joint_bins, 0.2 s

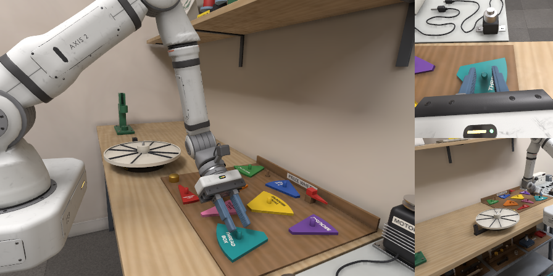R joints -9 45 123 -87 52 -15, 523 -101 48, 21 -76 -62, -96 -26 0, 30. Torso joints 511. Camera 315 -546 374, 27 93 -26, 96 -27 3

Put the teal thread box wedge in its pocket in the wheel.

129 133 127 124 128 133 69 128
